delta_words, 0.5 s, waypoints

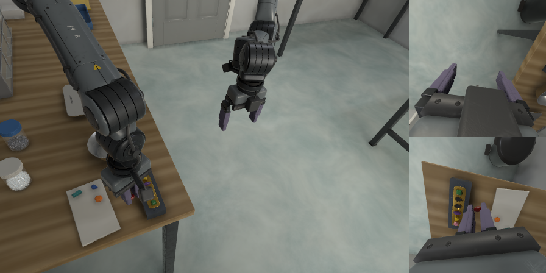R -111 589 320, 0 100 -1, -67 0 -74, 17. L 162 531 548, 0 100 0, -91 0 -42, 94. Camera 654, 9 74 67, 99 -12 0

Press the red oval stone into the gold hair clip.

R right 36 down 11 away 33 cw 22 close 7 L right 0
